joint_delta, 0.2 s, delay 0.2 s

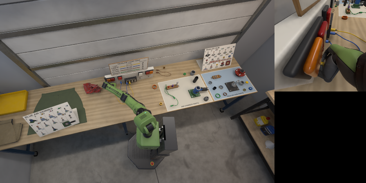R joints 38 43 39 -88 152, 444 -680 34, 34 -43 -84, -94 -18 -29, 1, tips 15 36 105, 19 59 108, 6 45 63, -10 44 56. Torso joints 670. Base. Camera 120 221 1600, 0 -46 -89, -100 -1 0

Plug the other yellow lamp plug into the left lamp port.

R515503477522496499t505515492i503482490m500500500r500500499 B500500500
